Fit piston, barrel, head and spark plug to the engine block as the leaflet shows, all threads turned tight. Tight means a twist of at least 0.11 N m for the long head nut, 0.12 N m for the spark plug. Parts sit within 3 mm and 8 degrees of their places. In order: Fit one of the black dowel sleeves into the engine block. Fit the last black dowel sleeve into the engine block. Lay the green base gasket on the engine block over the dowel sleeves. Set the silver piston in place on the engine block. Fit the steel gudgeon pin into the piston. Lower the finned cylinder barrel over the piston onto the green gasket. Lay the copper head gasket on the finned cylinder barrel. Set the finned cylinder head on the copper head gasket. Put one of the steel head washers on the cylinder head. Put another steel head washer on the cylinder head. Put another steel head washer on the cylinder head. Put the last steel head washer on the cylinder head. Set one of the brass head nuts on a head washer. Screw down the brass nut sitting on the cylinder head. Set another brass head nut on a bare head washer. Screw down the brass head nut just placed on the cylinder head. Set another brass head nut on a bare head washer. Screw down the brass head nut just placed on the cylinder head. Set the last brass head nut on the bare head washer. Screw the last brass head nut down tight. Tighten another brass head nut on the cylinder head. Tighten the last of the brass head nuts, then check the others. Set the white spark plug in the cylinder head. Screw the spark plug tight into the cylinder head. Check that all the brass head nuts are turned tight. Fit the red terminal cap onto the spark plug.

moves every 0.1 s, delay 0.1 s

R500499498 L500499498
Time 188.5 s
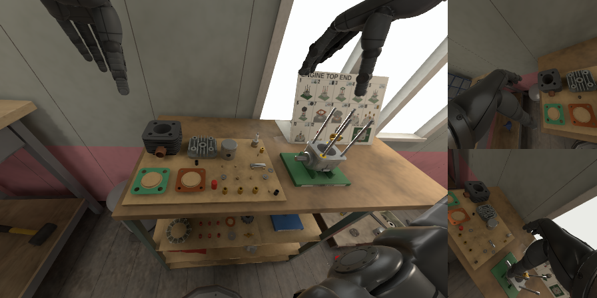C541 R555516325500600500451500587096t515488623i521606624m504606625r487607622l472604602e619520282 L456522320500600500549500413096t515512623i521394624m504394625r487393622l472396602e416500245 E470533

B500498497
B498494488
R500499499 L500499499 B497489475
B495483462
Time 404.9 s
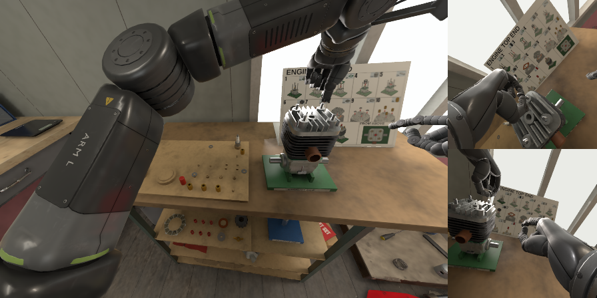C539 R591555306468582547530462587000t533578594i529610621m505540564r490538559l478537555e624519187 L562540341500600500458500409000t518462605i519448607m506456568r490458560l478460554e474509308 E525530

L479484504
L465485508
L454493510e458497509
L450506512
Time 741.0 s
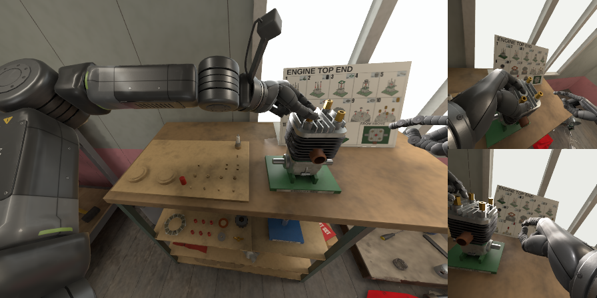C539 R592555306468582547530462587000t533578594i529610621m505540564r490538559l478537555e624519187 L547537326583550477473500404013t516474624i516434625m506456566r490459559l478460553e422515311 E525530

L500487521500503500500m500499504r500500502l500500503
L501503534500505500500m500500502r500500502l500500502
L501511537500505500500m500500502e505513509
L500508528500504499500m500500502r500500502
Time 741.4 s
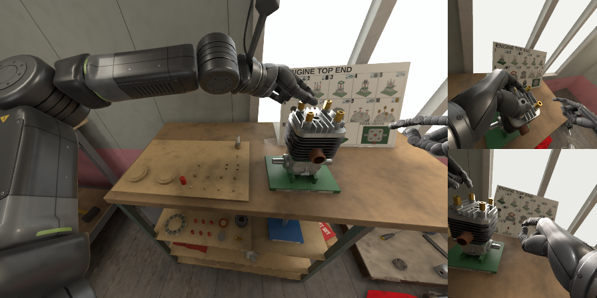C539 R592555306468582547530462587000t533578594i529610621m505540564r490538559l478537555e624519187 L548533335582550473469500405014t515474624i515433626m506456572r490459563l478460558e423517313 E525530

L499503513m500500502l501500501
L499500503
Lr500501501
Ll500501501
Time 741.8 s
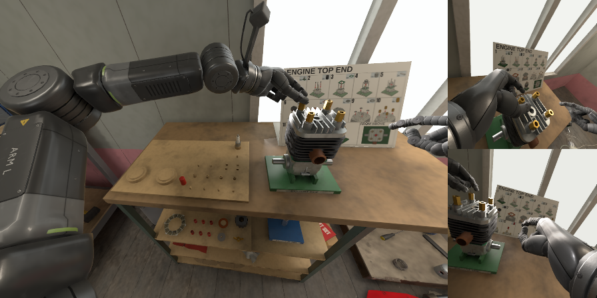C539 R591555306468582547530462587000t533578594i529610621m505540564r490538559l478537555e624519187 L548535340582550471466500406014t515474624i515433626m506456574r490459565l479460559e424519313 E525530

hold
Lr500500501
hold
L499502499
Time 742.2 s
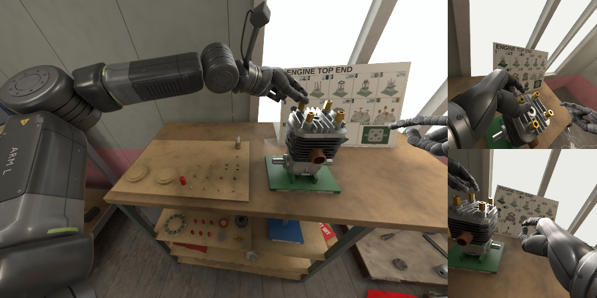C539 R592555306468582547530462587000t533578594i529610621m505540564r490538559l478537555e624519187 L548535340582550471466500406014t515474624i515433626m506456574r490460566l478461560e424519313 E525530

L499508499
L499513499
L499513500
L499509499
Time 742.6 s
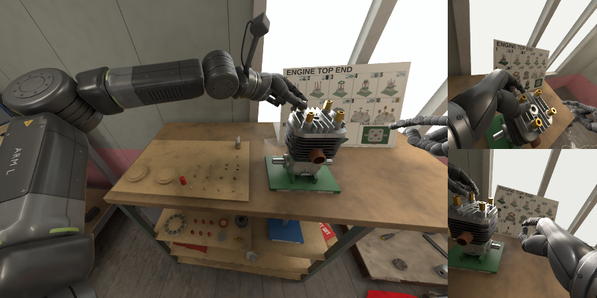C539 R592555306468582547530462587000t533578594i529610621m505540564r490538559l478537555e624519187 L548539340582550471467500406014t515474624i515433626m506456574r490459566l478461560e424520314 E525530

hold
hold
hold
L498499500t500497500i500503500
L498499501t500495500i500505500
